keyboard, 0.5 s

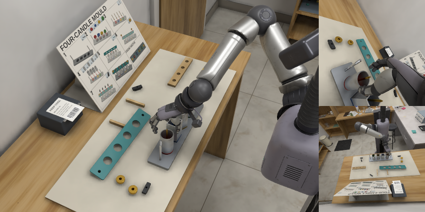R 22 942 794, 0 100 -1, -99 0 11, 54, tips 13 6 105, 20 73 105, 5 73 105, -8 34 55. Base. Camera 1063, 0 72 69, 100 0 0

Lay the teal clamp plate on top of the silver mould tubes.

> a92 f21 w17 e14
